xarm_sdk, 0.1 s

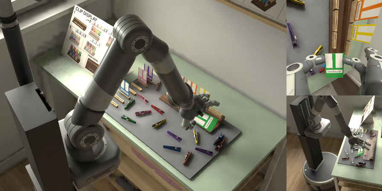R 597 -13 116, 53 10 -84, 83 17 54, 49, tips 0 -38 161, 30 100 174, 0 34 162, -30 94 176. Base. Camera -231 -852 1361, 38 61 -69, 84 -54 0
arm.set_servo_cartesian([596.6, -12.9, 116.4, 147.6, 0.4, 101.3])
arm.set_gripper_position(271)
arm.move_thumb(0.0, -37.9, 161.0)
arm.move_index(30.3, 100.4, 174.4)
arm.move_middle(0.0, 34.0, 162.4)
arm.move_ring(-30.3, 94.2, 175.9)
base.move(0.0, 0.0, 0.0)

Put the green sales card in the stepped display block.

arm.set_servo_cartesian([612.7, -15.1, 130.0, 140.8, -8.2, 90.7])
arm.set_gripper_position(188)
arm.move_thumb(0.0, -33.5, 160.0)
arm.move_index(30.3, 100.1, 174.5)
arm.move_middle(0.0, 26.7, 160.0)
arm.move_ring(-30.3, 94.3, 175.8)
base.move(0.1, 0.0, 0.0)
